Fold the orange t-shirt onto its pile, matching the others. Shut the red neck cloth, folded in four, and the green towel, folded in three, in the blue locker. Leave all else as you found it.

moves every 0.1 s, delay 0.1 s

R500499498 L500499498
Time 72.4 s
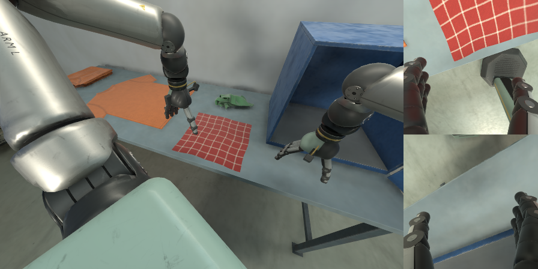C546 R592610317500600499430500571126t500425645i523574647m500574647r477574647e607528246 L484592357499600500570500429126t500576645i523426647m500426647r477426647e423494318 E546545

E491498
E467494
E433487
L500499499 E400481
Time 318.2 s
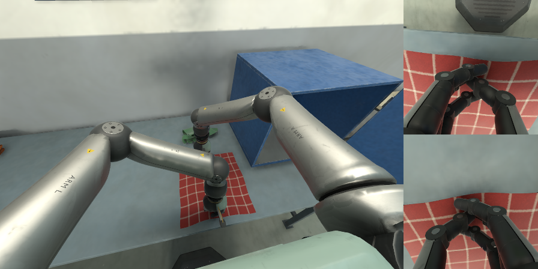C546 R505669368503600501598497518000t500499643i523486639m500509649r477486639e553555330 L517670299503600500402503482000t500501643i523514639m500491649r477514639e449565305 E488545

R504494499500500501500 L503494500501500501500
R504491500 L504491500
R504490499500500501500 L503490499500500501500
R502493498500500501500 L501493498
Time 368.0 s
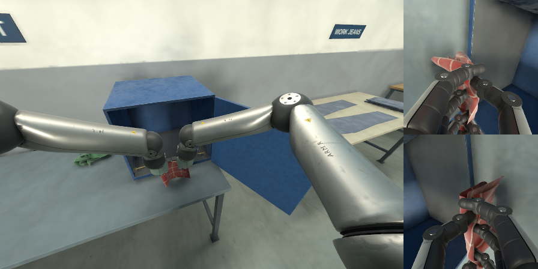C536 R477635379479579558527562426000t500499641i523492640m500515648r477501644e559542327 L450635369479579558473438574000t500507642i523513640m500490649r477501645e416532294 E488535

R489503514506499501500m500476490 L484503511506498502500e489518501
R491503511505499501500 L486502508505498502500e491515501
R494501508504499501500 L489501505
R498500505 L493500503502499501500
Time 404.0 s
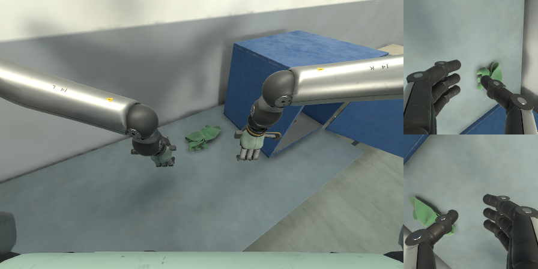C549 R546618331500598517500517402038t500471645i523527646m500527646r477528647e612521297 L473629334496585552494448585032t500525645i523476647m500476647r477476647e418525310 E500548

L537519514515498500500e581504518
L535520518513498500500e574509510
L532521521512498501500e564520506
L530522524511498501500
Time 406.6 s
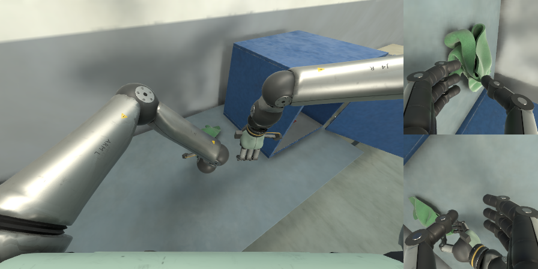C549 R546618331500598517500517402038t500471645i523527646m500527646r477528647e611521297 L501651365489557581492418557032t500525645i523476647m500476647r477476647e464552317 E500548

L497496512e487501503
L497496512e487502504
L497496511e488502503
L497495511e489501503
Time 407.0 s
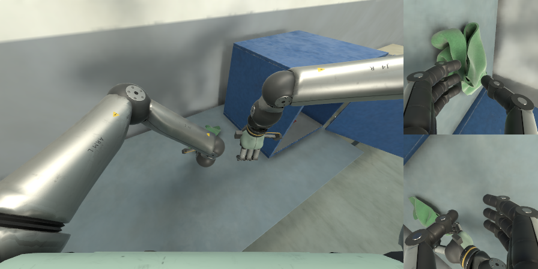C549 R546618331500598517500517402038t500471645i523527646m500527646r477528647e611521296 L500650371489557581492418557032t500525645i523476647m500476647r477476647e459552318 E500548

L498495510
L498497508
L498498505
L498499502
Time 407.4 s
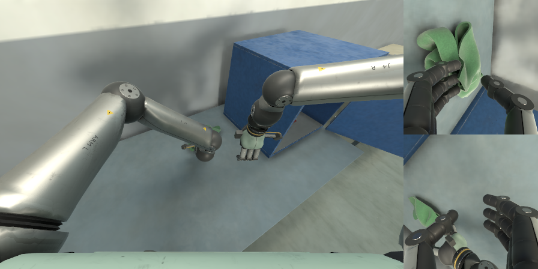C549 R546618331500598517500517402038t500471645i523527646m500527646r477528647e611521296 L500649374489557581492418557032t500525645i523476647m500476647r477476647e456552318 E500548

hold
L499499499
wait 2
L499498500e497502501
L499498501e494505502
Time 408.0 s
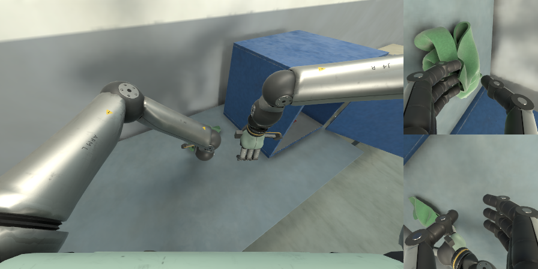C549 R546618331500598517500517402038t500471645i523527646m500527646r477528647e611521296 L500648375489557581492418557032t500525645i523476647m500476647r477476647e456552318 E500548

L499499501e494506502
L498499502e492506502
L498497503
L498498502
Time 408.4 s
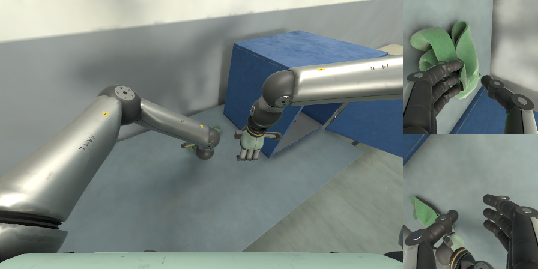C549 R546619331500598517500517402038t500471645i523527646m500527646r477528647e611522297 L500649376489557581492418557032t500525645i523476647m500476647r477476647e453555318 E500548

L499499501
hold
hold
L499499499
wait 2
Lt500497500i500505500m500504500r500504500
Lt500495500i500506500m500506500r500505500
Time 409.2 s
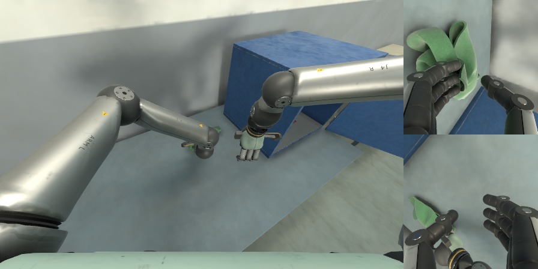C549 R546619331500598517500517402038t500471645i523527646m500527646r477528647e611522297 L500649377489557581492418557029t500524645i523478647m500477647r477478647e453554318 E500548

Li500506500r500506500
Lt500495500i500506500m500506500r500506500
Lt500495500i500506500m500506500r500506500
Lt500495500i500506500m500506500r500506500
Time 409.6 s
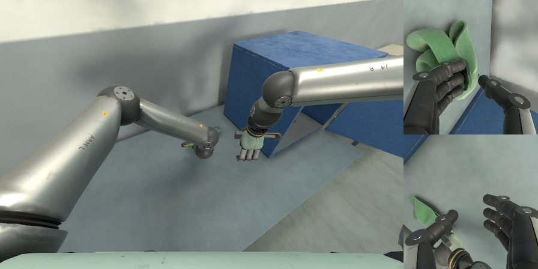C549 R546619331500598517500517402038t500471645i523527646m500527646r477528647e611522297 L500649377489557581492418557018t500519645i523485647m500484647r477484647e453554318 E500548

Lt500495500i500506499m500506499r500506499
Lt500495500i500506499m500506499r500506499
Lt500495500i500506500m500505500r500505500
Lt500495500i500505500m500504500r500504500
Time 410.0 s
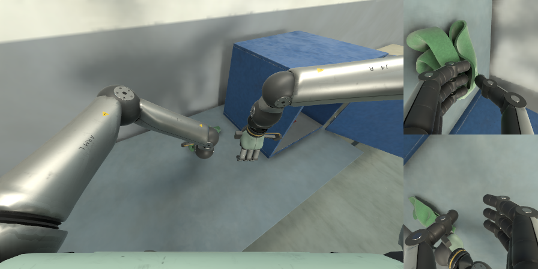C549 R546619331500598517500517402038t500471645i523527646m500527646r477528647e611522297 L500649377489557581492418557005t500513645i523492647m500491647r477491646e453554318 E500548

Lt500495500i500505500m500504500r500504500
L499500498t500495500i500506500m500505500r500505500
L499501497t500495500i500505500m500505500r500505500
L500501497t500494500i500504500m500506500r500505500
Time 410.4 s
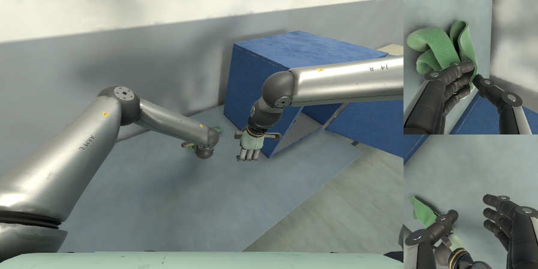C549 R546619331500598517500517402038t500471645i523527646m500527646r477528647e611522297 L499649376489557581492418557002t500511646i523497647m500492648r477495647e453555318 E500548

L500501497t500497499m500505499r500505500
L499501498t500487494i500507497m500509496r500505498
L499501498t500476487i500512494m500516493r500510495
L499501497t500468480i500516491m500520490r500514492
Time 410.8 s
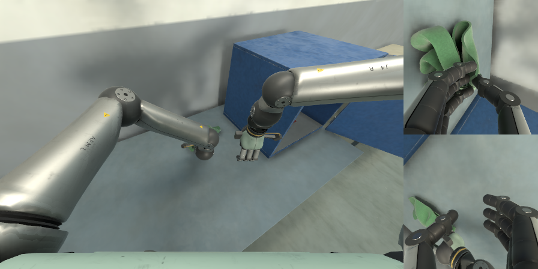C549 R546619331500598517500517402038t500471645i523527646m500527646r477528647e611522297 L500650376489557581492418557000t500507645i523505644m500491648r477504644e453555318 E500548

L499501497t500471481i500512493r500511494
Lt500474483r500506497
Li500502499r500501499
hold
hold
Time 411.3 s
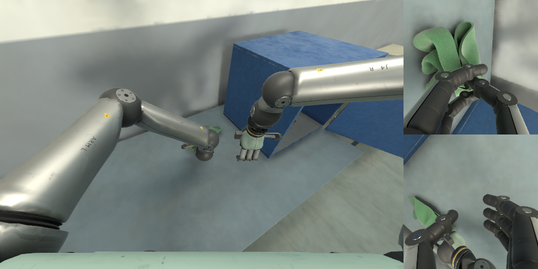C549 R546619331500598517500517402038t500471645i523527646m500527646r477528647e611522297 L500651376489557581492418557000t500503643i523514639m500489648r477512639e453556318 E500548

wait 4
L499495498
L499489497
L497483495
L496478493
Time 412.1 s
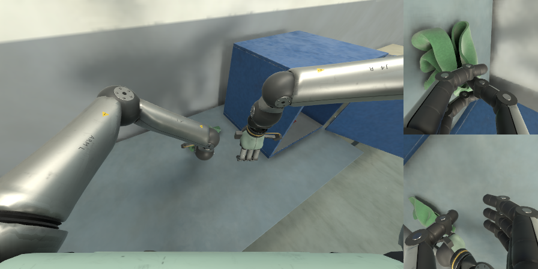C549 R546619331500598517500517402038t500471645i523527646m500527646r477528647e611522297 L499647375489557581492418557000t500503643i523514639m500489648r477512639e452553318 E500548

L494474491
L494471489
L492472487500501501500e496478499
L491472485e501466496
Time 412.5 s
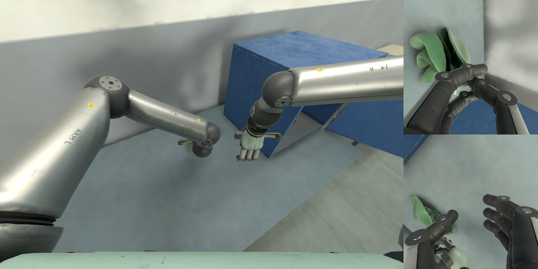C549 R546618331500598517500517402038t500471645i523527646m500527646r477528647e611521296 L497633370490557581493418557000t500502643i523514639m500489648r477512639e449545318 E500548

L489474484500501500500e504458493
L488474483500501500500e505457491
L487476482500501500500e502461490
L487476482500502500500e501463488
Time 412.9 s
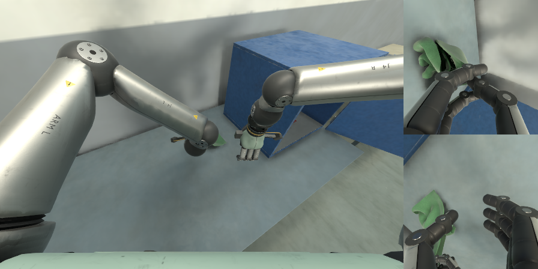C549 R546618331500598517500517402038t500471645i523527646m500527646r477528647e611521297 L492623364492557582494418557000t500502643i523514639m500489648r477512639e450527315 E500548

L486477482e500465487
L486476482499501501500e494470488
L487476482499501501500e490475489
L487476483500502500500e494470484
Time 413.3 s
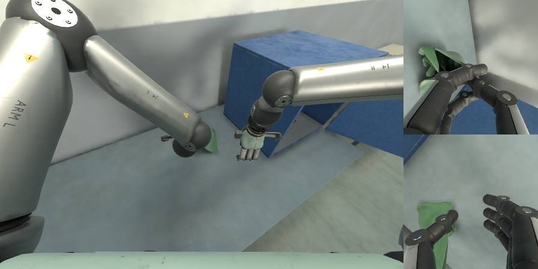C549 R546618331500598517500517402038t500471645i523527646m500527646r477528647e611522297 L486612355494558581496418558000t500502643i523514639m500489648r477512639e449513309 E500548

L487475484e493469483
L488475484500501500500e487476485
L488475483500501500500e482479486
L488475484500502500500e480481485
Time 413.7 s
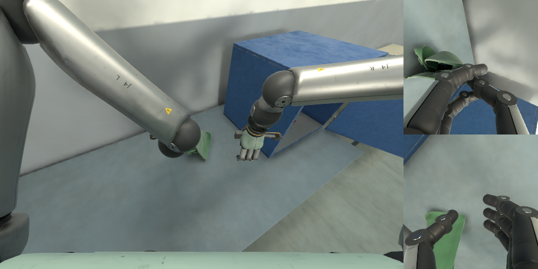C549 R546618331500599517500517401038t500471645i523527646m500527646r477528647e611522297 L482603350495558582496418557000t500502643i523514639m500489648r477512639e444501302 E500548

L488474484e479481484
L488474484500501500500t500478485e484476477
L489475484500502500500e488472471
L490476484e479482478
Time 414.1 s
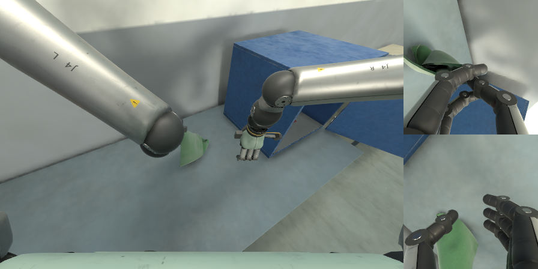C549 R546618331500598517500517402038t500471645i523527646m500527646r477528647e611522297 L476590342498557582498418557000t500502643i523514639m500489648r477512639e438490291 E500548

L494483488500501500500e460520511
L495492496e462537527
L495498502e481523517
Le497507505
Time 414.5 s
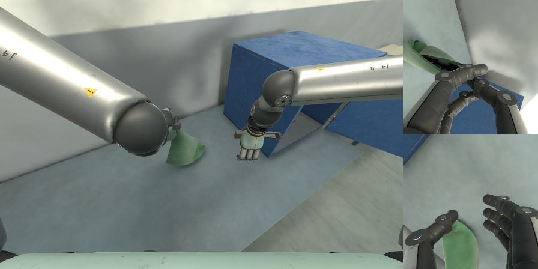C549 R547618331500599517500517401038t500471645i523527646m500527646r477528647e612522296 L475588341498558581498419558000t500502643i523514639m500489648r477512639e425498295 E500548

hold
hold
hold
hold
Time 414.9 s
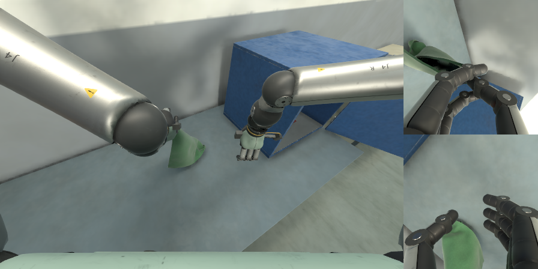C549 R546618331500598517500517402038t500471645i523527646m500527646r477528647e611522297 L475587341498558582499418558000t500502643i523514639m500489648r477512639e425497296 E500548

hold
hold
hold
hold
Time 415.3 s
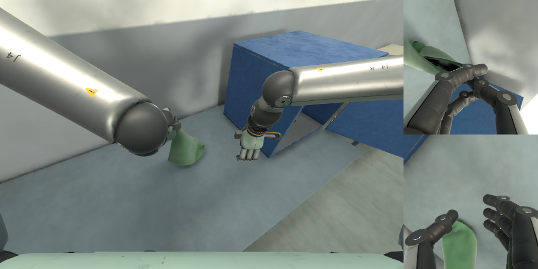C549 R546618331500598517500517402038t500471645i523527646m500527646r477528647e612522297 L475587341498558582498418558000t500502643i523514639m500489648r477512639e425498296 E500548

hold
hold
hold
hold
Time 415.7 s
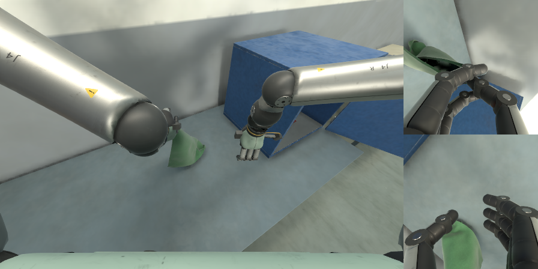C549 R546618331500598517500517402038t500471645i523527646m500527646r477528647e612522297 L475587341498558582498418558000t500502643i523514639m500489648r477512639e425498296 E500548

hold
hold
hold
hold
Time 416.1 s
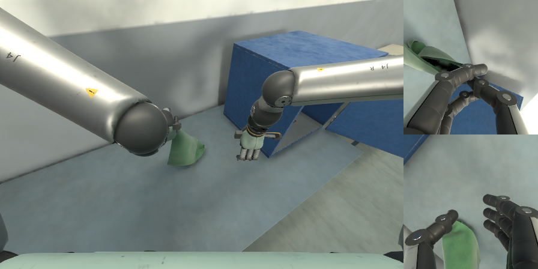C549 R546618331500598517500517402038t500471645i523527646m500527646r477528647e611522297 L475587341498558582498418558000t500502643i523514639m500489648r477512639e425498296 E500548

hold
hold
hold
hold
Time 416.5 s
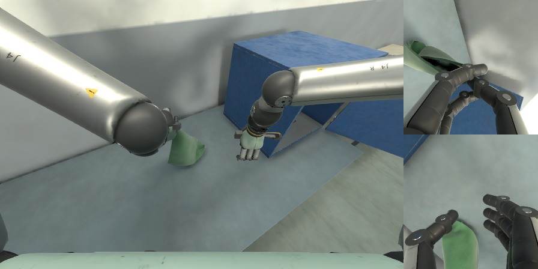C549 R546618331500598517500517402038t500471645i523527646m500527646r477528647e612522297 L475587341498558582498418558000t500502643i523514639m500489648r477512639e425498296 E500548

hold
hold
hold
hold
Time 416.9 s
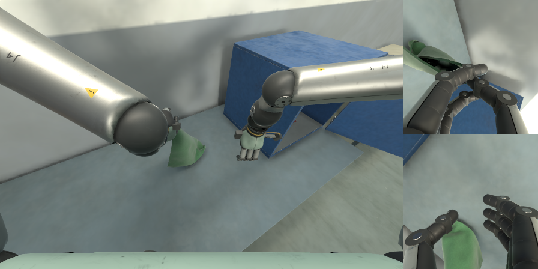C549 R546618331500598517500517402038t500471645i523527646m500527646r477528647e612522297 L475587341498558582498418558000t500502643i523514639m500489648r477512639e425498296 E500548

hold
hold
hold
hold
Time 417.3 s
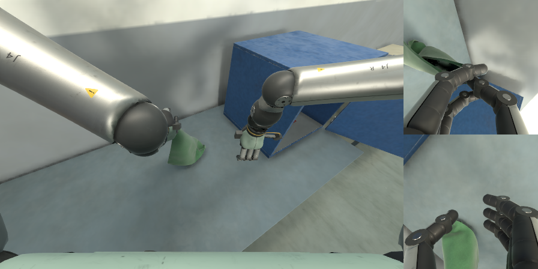C549 R546618331500598517500517402038t500471645i523527646m500527646r477528647e611522297 L475587341498558582498418558000t500502643i523514639m500489648r477512639e425498296 E500548

hold
hold
hold
hold
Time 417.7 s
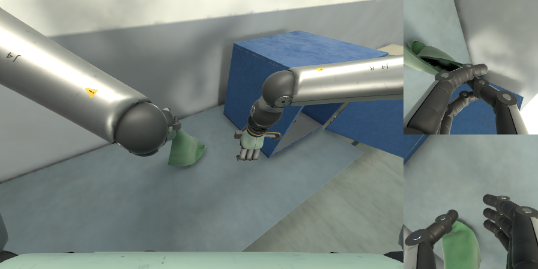C549 R546618331500598517500517402038t500471645i523527646m500527646r477528647e611522297 L475587341498558582498418558000t500502643i523514639m500489648r477512639e425498296 E500548

hold
hold
L500496502
L500491507e490496493
